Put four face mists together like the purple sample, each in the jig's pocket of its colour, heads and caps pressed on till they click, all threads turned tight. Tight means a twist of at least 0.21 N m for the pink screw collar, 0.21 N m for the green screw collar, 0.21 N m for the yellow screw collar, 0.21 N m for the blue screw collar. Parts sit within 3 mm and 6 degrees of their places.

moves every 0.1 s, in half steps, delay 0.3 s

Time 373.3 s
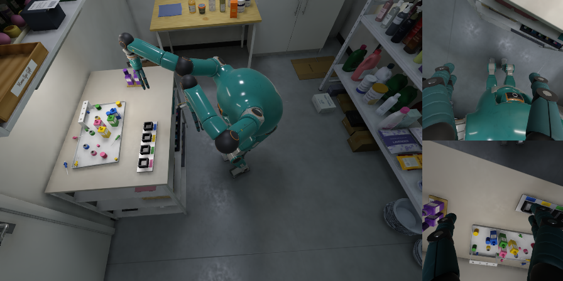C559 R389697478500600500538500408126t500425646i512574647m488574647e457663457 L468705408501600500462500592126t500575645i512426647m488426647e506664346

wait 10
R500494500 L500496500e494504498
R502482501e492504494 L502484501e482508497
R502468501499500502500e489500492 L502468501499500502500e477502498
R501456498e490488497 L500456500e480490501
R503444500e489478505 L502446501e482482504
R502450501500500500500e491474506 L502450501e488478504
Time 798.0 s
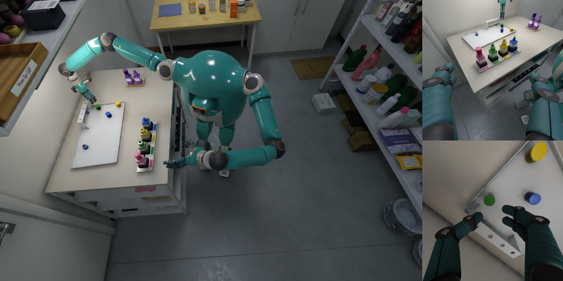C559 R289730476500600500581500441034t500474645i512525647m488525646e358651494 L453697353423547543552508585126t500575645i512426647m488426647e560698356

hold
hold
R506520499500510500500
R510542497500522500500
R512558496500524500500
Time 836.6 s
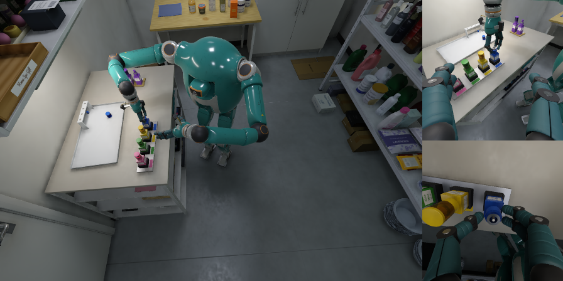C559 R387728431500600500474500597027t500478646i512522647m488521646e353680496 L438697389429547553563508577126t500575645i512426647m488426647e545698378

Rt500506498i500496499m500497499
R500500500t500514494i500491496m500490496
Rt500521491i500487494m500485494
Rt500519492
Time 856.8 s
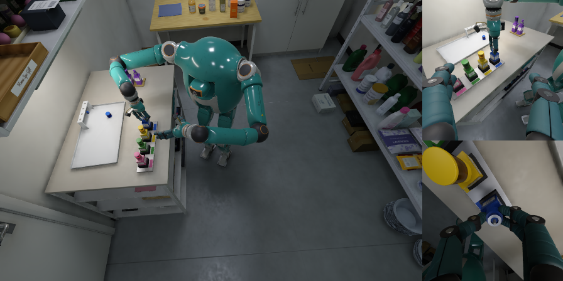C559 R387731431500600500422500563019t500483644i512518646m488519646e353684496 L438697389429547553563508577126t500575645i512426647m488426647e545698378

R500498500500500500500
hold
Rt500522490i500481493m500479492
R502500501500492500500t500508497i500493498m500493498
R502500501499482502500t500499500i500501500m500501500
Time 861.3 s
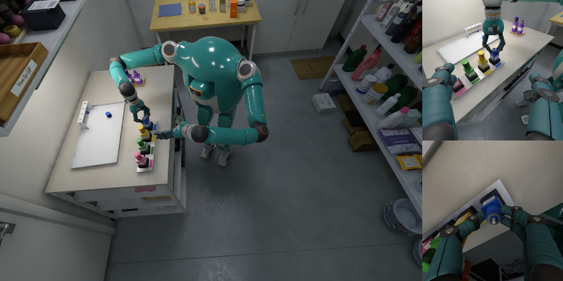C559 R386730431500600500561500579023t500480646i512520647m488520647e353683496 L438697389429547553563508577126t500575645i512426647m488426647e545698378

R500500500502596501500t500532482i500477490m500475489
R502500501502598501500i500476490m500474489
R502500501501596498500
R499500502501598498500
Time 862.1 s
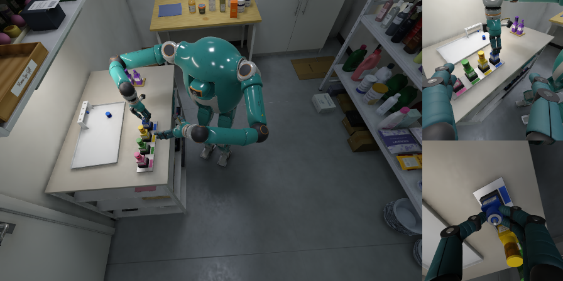C559 R386730431500600500586500449019t500483644i512518646m488519646e353684497 L438697389429547553563508577126t500575645i512426647m488426647e545698377

R500498500500538500500
R500498500500536500500
R500500500502536501500
R502500501502538501500e500492500
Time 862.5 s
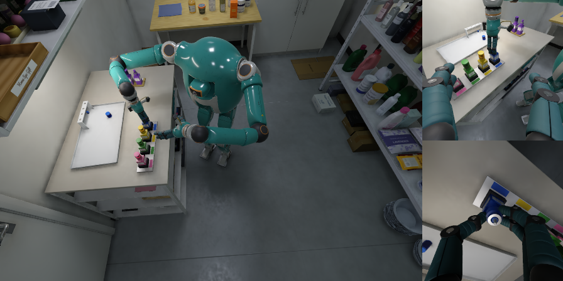C559 R386730431500600500556500417019t500483644i512518646m488519646e353684497 L438697389429547553563508577126t500575645i512426647m488426647e545698377

R502500501500538500500
R500500500500536500500
R500502500500536500500
R500500500500536500500
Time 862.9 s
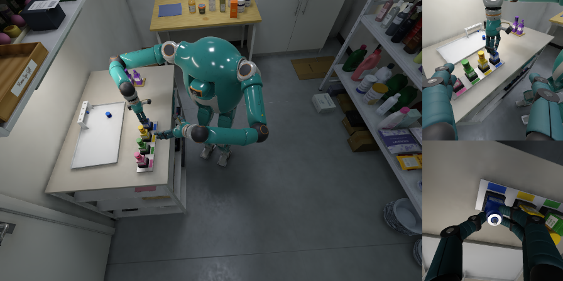C559 R386730431500600500531500405019t500483644i512518646m488519646e353683497 L438697389429547553563508577126t500575645i512426647m488426647e545698378

R500498500500536500500
R500498500500536500500
R501500498500536500500
R501500498500536500500
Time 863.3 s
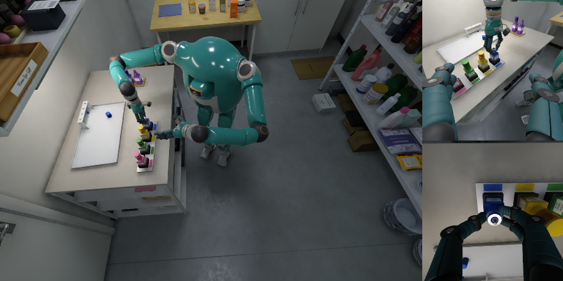C559 R386730431500600500500500400019t500483644i512518646m488519646e353683497 L438697389429547553563508577126t500575645i512426647m488426647e545698378

R500500500501538498500
R500500500500538500500
R500500500500536500500
R500500500500536500500
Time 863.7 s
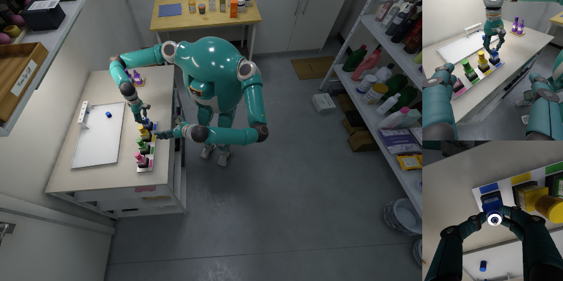C559 R387730431500600500472500404019t500483644i512518646m488519646e353683497 L438697389429547553563508577126t500575645i512426647m488426647e545698378

R500500500500536500500
R500500500500536500500
R500500500500538500500t500530484i500476489m500474488
R500500500502538501500
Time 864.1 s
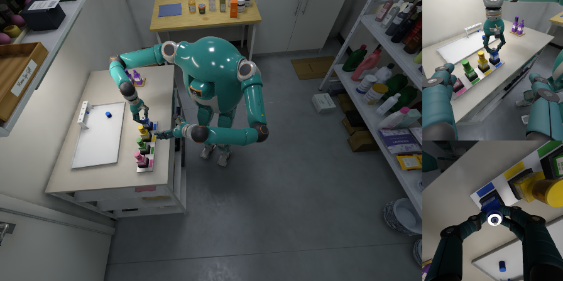C559 R387730431500600500448500415019t500483644i512518646m488519646e353683497 L438697389429547553563508577126t500575645i512426647m488426647e545698378

R500500500503536500500
R500500500501536498500
R499500502500528500500
R499500502500518500500
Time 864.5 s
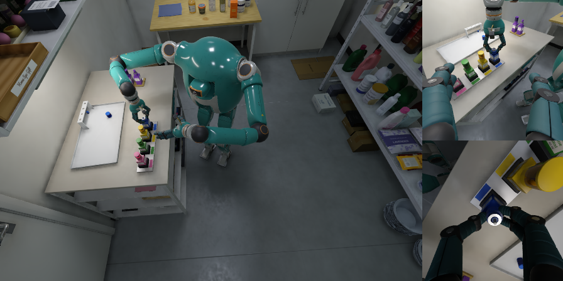C559 R387730431500600500427500432019t500483645i512518646m488519646e353684496 L438697389429547553563508577126t500575645i512426647m488426647e545698378

R500500500500496500500
hold
hold
hold
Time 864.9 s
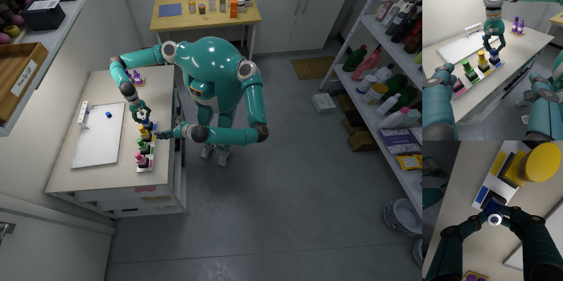C559 R387730431500600500423500436019t500483645i512518646m488519646e353684496 L438697389429547553563508577126t500575645i512426647m488426647e545698378

hold
Rt500522490i500483493m500481492
Rt500507498i500495499m500494499
Rt500499500i500501500m500501500
Rt500498500i500502500m500502500
Rt500498500i500503500m500503500
Rt500496500i500504500m500504500
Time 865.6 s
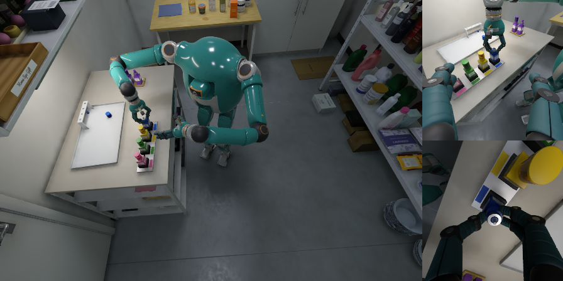C559 R387730431500600500423500436021t500482645i512519646m488520647e353684496 L438697389429547553563508577126t500575645i512426647m488426647e545698378

Rt500494500i500506500m500504500
Ri500504500
R500502500
hold
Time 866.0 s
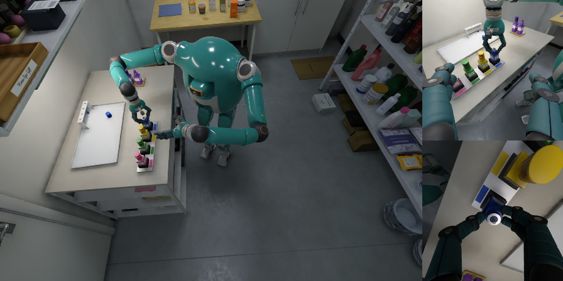C559 R387730431500600500423500436029t500477645i512522646m488524647e353684496 L438697389429547553563508577126t500575645i512426647m488426647e545698378

R500500500
hold
hold
hold
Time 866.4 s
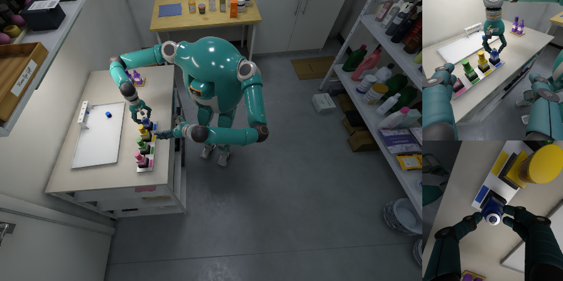C559 R387731431500600500423500436035t500473645i512526646m488526647e353684496 L438697389429547553563508577126t500575645i512426647m488426647e545698378

R496476502t500495500i500505500m500505500
R488456506500496500500t500488500i500513500m500512500
R471458514499480504500
R454474524499458512500m500508500
R438492532500438517500t500497500
R427506537504422522500
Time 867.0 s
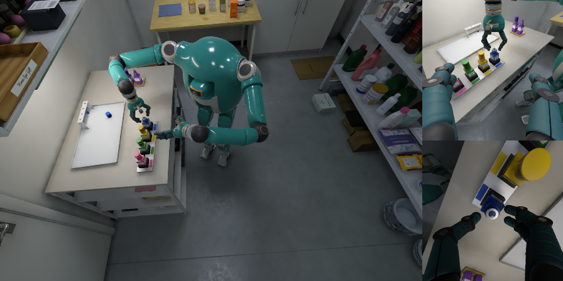C559 R384724433499600500427499432054t500464645i512535646m488534647e352680499 L438697389429547553563508577126t500575645i512426647m488426647e545698378

R426514536507414525500
R426516536510408527500
R430516536515408528500
R434516534519408528500
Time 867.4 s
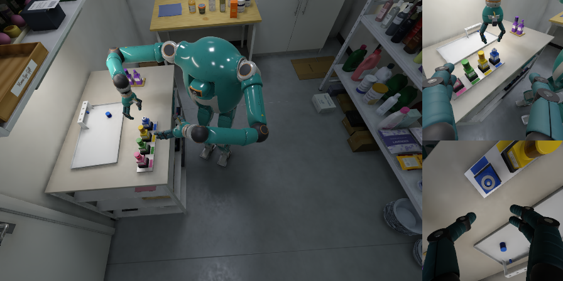C559 R371723439487599498466494406060t500461645i512538646m488538647e352675510 L438697389429547553563508577126t500575645i512426647m488426647e545698378

R438516532522410531500
R439514530527412531500
R441514532532414530500
R441514532537414531500
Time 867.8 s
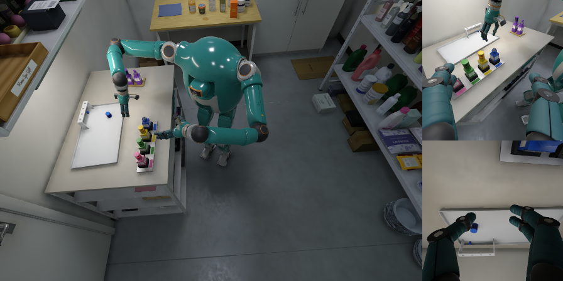C559 R353727447466594494541509409060t500461645i512538646m488538647e353668522 L438697389429547553563508577126t500575645i512426647m488426647e545698378

R442514530540418531500
R443514528541420532500
R442516530547422534500
R442516530550426533500
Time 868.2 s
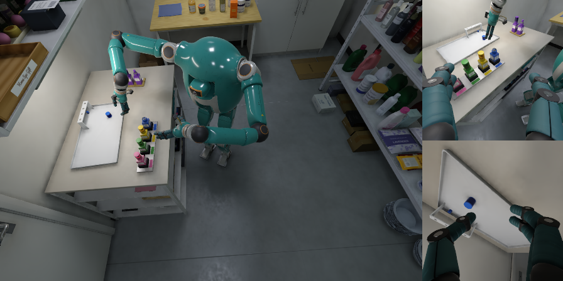C559 R342730453452587492577538449060t500461645i512538646m488538647e356663530 L438697389429547553563508577126t500575645i512426647m488426647e545698378

R442514530553428533500
R442514530556430535500
R441516532561432536500
R438516532563436535500
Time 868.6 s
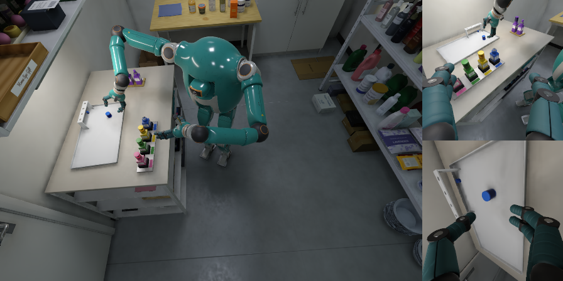C559 R328733459437577490575564515060t500461645i512538646m488538647e358659534 L438697389429547553563508577126t500575645i512426647m488426647e545698378

R435516533565440536500
R434518534568442536500
R431518535572446536500
R427518537572452536500
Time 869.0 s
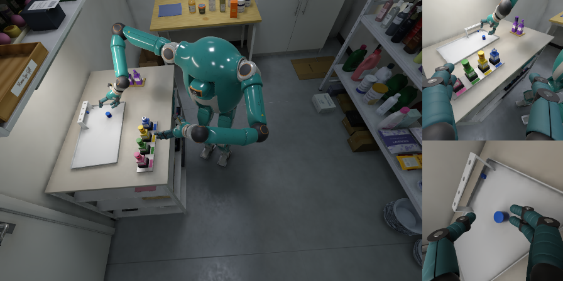C559 R315735466424563487535558573060t500461645i512538646m488538647e359659536 L438697389429547553563508577126t500575645i512426647m488426647e545698378

R426520538571456535500
R429516535563464532500
R440514529550474526500
R457510523534484517500
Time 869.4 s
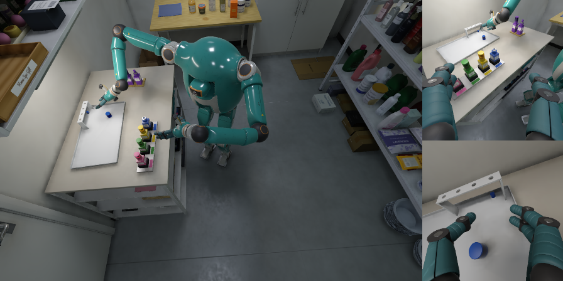C559 R299739473413548486491513599060t500461645i512538646m488538647e358662536 L438697389429547553563508577126t500575645i512426647m488426647e545698378

R476506513519492508500
R495502504
hold
hold
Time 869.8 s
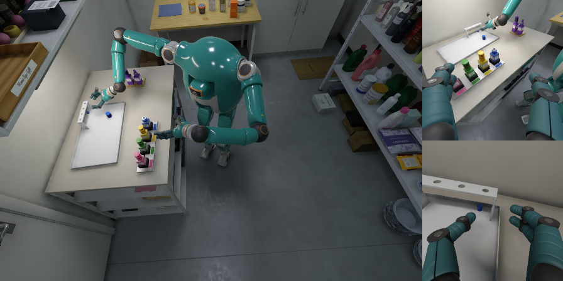C559 R287741479409538485474476594060t500461645i512538646m488538647e357666536 L438697389429547553563508577126t500575645i512426647m488426647e545698378

hold
R481504496
R463510493
R455512490
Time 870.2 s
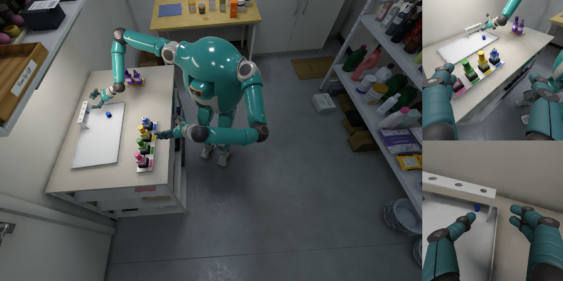C559 R286741479409538485474476594060t500461645i512538646m488538647e357666536 L438697389429547553563508577126t500575645i512426647m488426647e545698378

R453512491
R455510490
R463508493
R481504496
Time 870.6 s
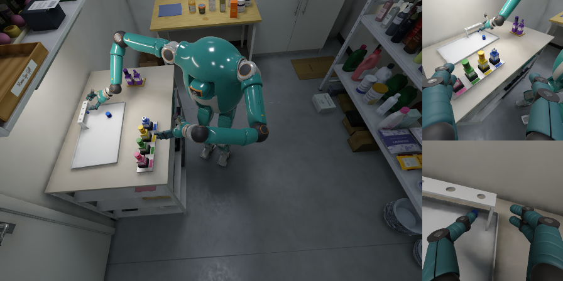C559 R276744477409538485475476594060t500461645i512538646m488538647e356671534 L438697389429547553563508577126t500575645i512426647m488426647e545698378

R494500498
hold
R500500500
hold
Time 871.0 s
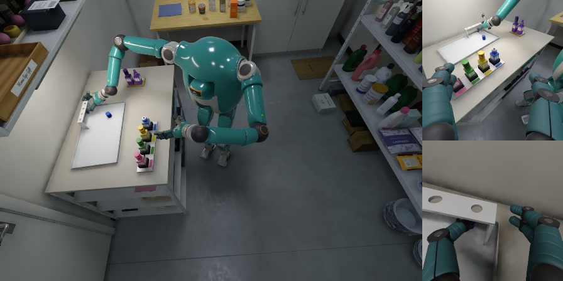C559 R273745476409538485475476594060t500461645i512538646m488538647e355674533 L438697389429547553563508577126t500575645i512426647m488426647e545698378

hold
R502502501e499494494
R502506501
R500510500
R499512502
R499514502
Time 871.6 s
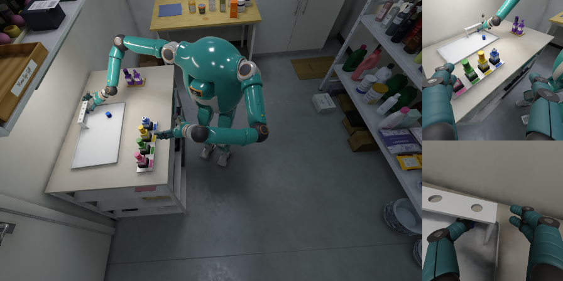C559 R273746476409538485474476594060t500461645i512538646m488538647e355673532 L438697389429547553563508577126t500575645i512426647m488426647e545698378

R500500500
Rt500499500
hold
hold
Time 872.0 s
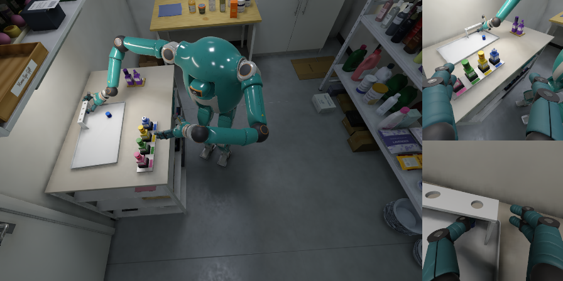C559 R273746476409538485475476594060t500462645i512538646m488538647e355674532 L438697389429547553563508577126t500575645i512426647m488426647e545698378

hold
hold
R500500503
R502500504
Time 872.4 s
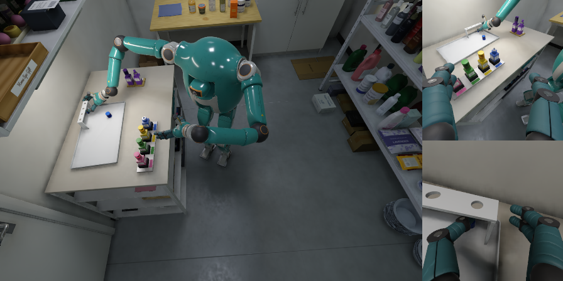C559 R273746476409538485475476594060t500461645i512538646m488538647e355674532 L438697389429547553563508577126t500575645i512426647m488426647e545698378

R502502504
R502504501
R503504500
R506504499
R513504499
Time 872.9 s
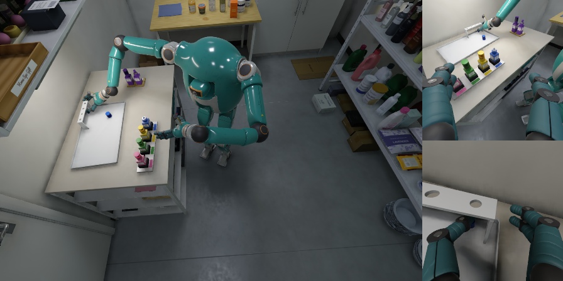C559 R273746477409538485475476594060t500461645i512538646m488538647e355674532 L438697389429547553563508577126t500575645i512426647m488426647e545698378

R517504500
R522502501
R522502501
R519502501
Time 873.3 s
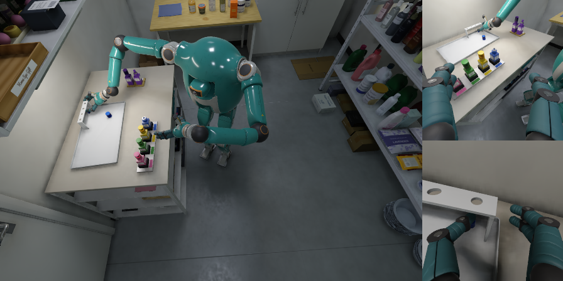C559 R275747477409537485475476594060t500462645i512538646m488538647e355674533 L438697389429547553563508577126t500575645i512426647m488426647e545698378

R514502500
Rt500498501
hold
hold
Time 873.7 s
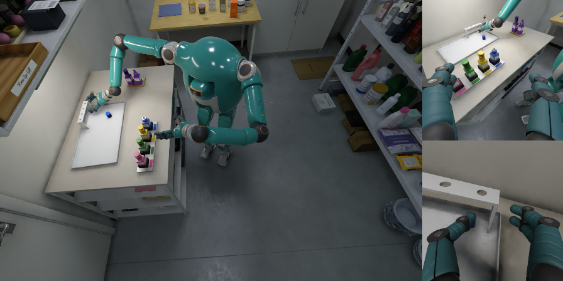C559 R279747477409537485475476594060t500462645i512538646m488538647e355672533 L438697389429547553563508577126t500575645i512426647m488426647e545698378

hold
hold
R504504501
R512504501
R522502501t500498500
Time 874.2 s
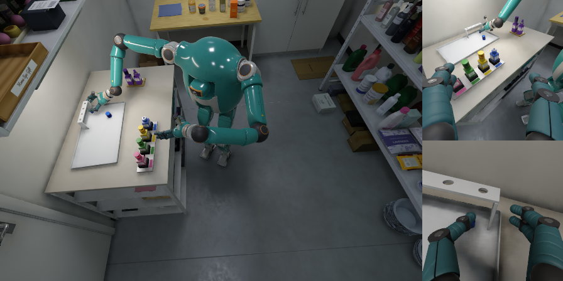C559 R279747477409538485475476594060t500461646i512538646m488538647e355672533 L438697389429547553563508577126t500575645i512426647m488426647e545698378

R526502501
R529502501
R529502501
R529502501t500499500
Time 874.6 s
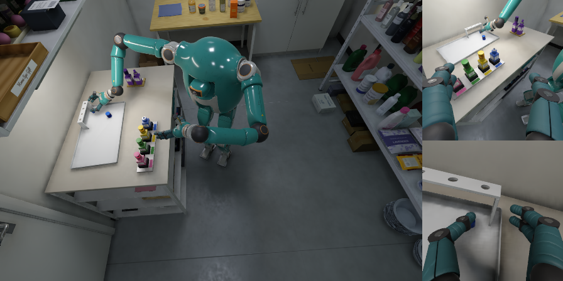C559 R284746477409537485475476594061t500460646i512538646m488538647e356671534 L438697389429547553563508577126t500575645i512426647m488426647e545698378

R529502501t500499499
R524502500
R517502500
R512502501
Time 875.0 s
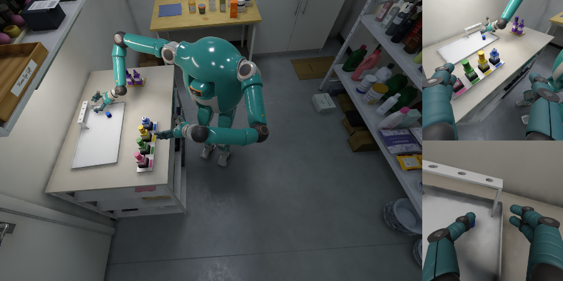C559 R290747477409538485475476594061t500461645i512538646m488538647e356670535 L438697389429547553563508577126t500575645i512426647m488426647e545698378

R504500501
R502496501
R500490500t500500501
R498482499
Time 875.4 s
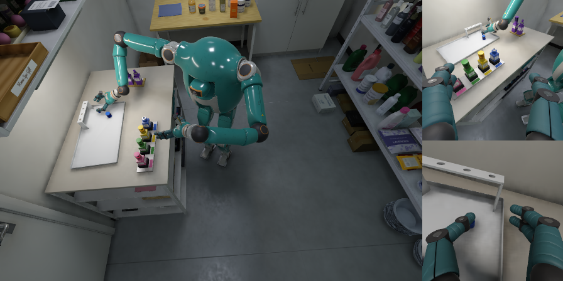C559 R292747477409538485474476594061t500460645i512538646m488538647e356669535 L438697389429547553563508577126t500575645i512426647m488426647e545698378

R500476500
R500484500t500501500
hold
hold
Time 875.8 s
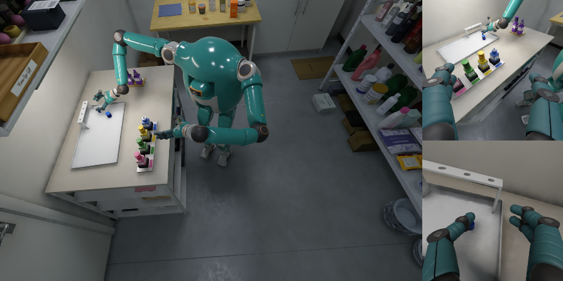C559 R292743477409538485474476594061t500460646i512538646m488538647e357667536 L438697389429547553563508577126t500575645i512426647m488426647e545698378

hold
R500486497498500499500t500504500i500496501m500496500
R500476497492502497500t500512500i500488501m500488500
R501478498481510489500t500512500i500488500m500488500
R502486497466516478500t500512500i500488500m500488500
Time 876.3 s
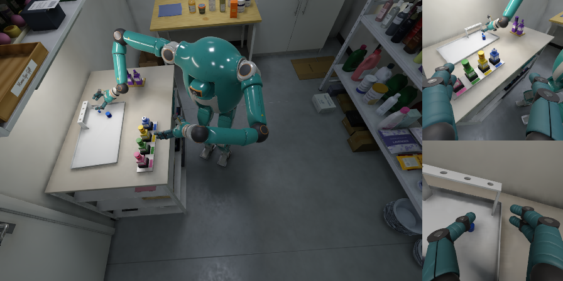C559 R292743477409538485474476594060t500461646i512538646m488538647e357665536 L438697389429547553563508577126t500575645i512426647m488426647e545698378

R499486494450526470500t500512500i500488500m500488500
R499484494439536464500t500509497i500493498m500493498
R499484494436542459500t500503500i500497500m500497500
R499484494436546459500t500506499i500496499m500495499
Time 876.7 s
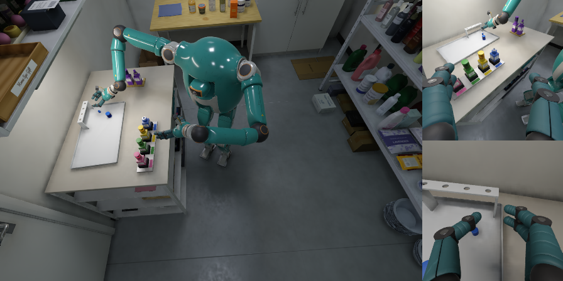C559 R292738476413547485485504599030t500477646i512523647m488523647e359659537 L438697389429547553563508577126t500575645i512426647m488426647e545698378

R497484493438552459500t500516494i500487496m500487496
R499486492440556457500t500502500i500498500m500498500
R499488492444560458500t500510496i500491497m500492497
R499490494448562459500t500492503i500505502m500505502
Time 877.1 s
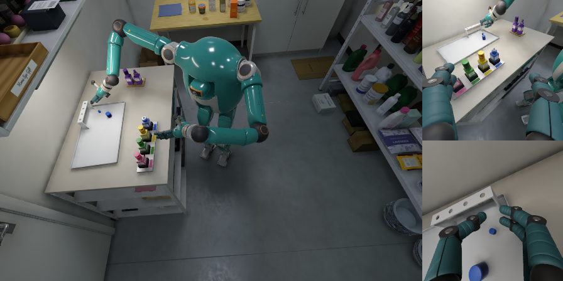C559 R292735475426565486526548584011t500487643i512515645m488515645e361653538 L438697389429547553563508577126t500575645i512426647m488426647e545698378

R500490493453566459500t500493503
R499490492457568460500
R499492492460572459500
R499492492463574459500
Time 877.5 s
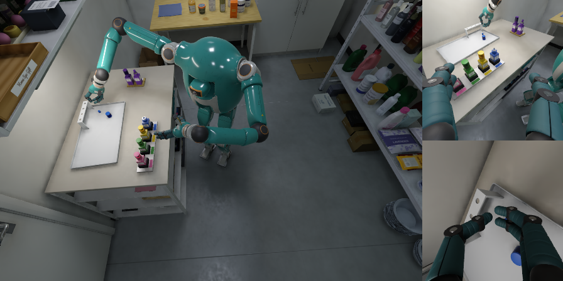C559 R292733474440579487568559544008t500488643i512513645m488513645e361653538 L438697389429547553563508577126t500575645i512426647m488426647e545698378

R500494490469576461500t500499500
R500496490473578461500
R498502489478578462500
R497508490482580463500
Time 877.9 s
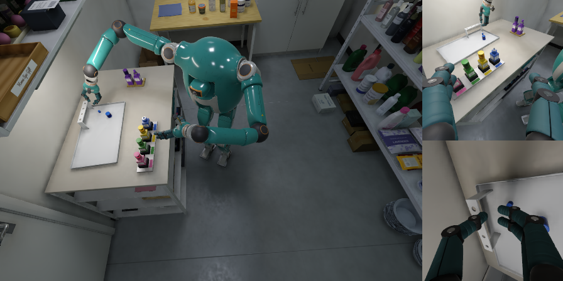C559 R293731472460591489591538483017t500483645i512517646m488516646e359657535 L438697389429547553563508577126t500575645i512426647m488426647e545698378

R497510493488582462500e481538454 Le500500500
R498512496493580465500
R499512494498568472500
R500514497499556477500
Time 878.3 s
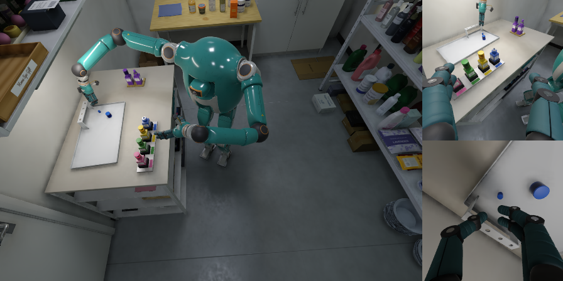C559 R293732470482598492569507428018t500482645i512517646m488516646e354666526 L438697389429547553563508577126t500575645i512426647m488426647e545698378

R498518499500536486500
R498524499502518494500
R500534497
R500540500500502500500
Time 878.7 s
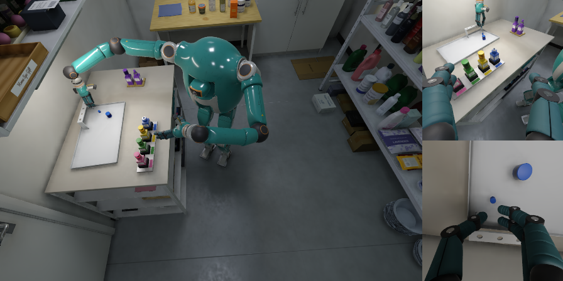C559 R293735469499600494528494404018t500482645i512517646m488516646e352672518 L438697389429547553563508577126t500575645i512426647m488426647e545698378

R500526500
hold
R500500500
hold
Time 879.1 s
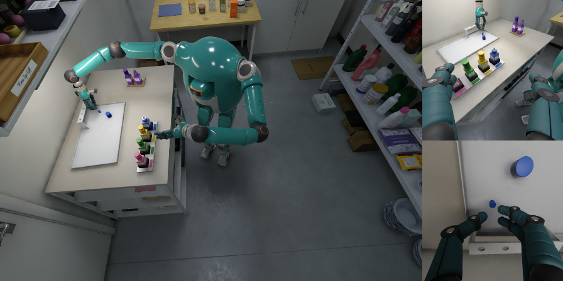C559 R293742469501600494523494403018t500482645i512517646m488516646e352676517 L438697389429547553563508577126t500575645i512426647m488426647e545698378

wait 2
R506518502501500498500
R509536504
R508544503
R503538500
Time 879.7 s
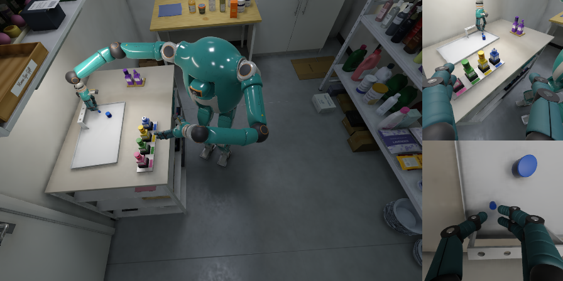C559 R293743469501600494523494403018t500482645i512517646m488516646e352676517 L438697389429547553563508577126t500575645i512426647m488426647e545698378

R501524498
hold
R500502500
hold
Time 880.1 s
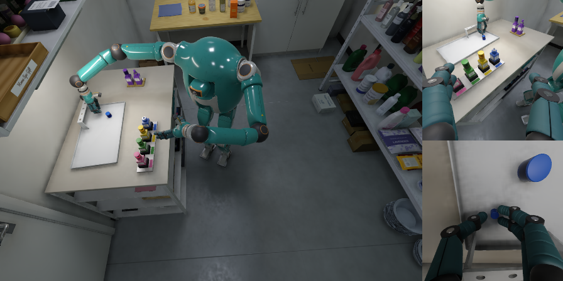C559 R295751470502600495523495403018t500482645i512517646m488516646e352679517 L438697389429547553563508577126t500575645i512426647m488426647e545698378

Rt500503500i500497500m500497500
R500500500t500504500i500496500m500496500
R500498500t500504500
Rt500504500i500496500m500496500
Rt500504500i500496500m500496500
